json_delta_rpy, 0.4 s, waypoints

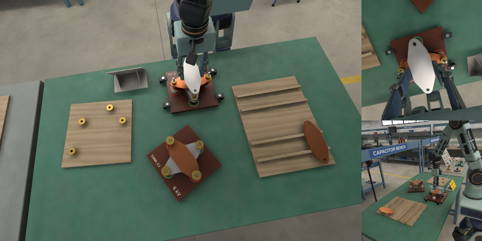R 364 -133 121, 0 0 -100, -1 -100 0, 57. Base. Camera 696 -217 602, -33 3 -94, 17 98 -3

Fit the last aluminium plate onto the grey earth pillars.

{"arm": {"position": {"x": -0.6, "y": -0.2, "z": -13.9}, "grip": 0.34}}
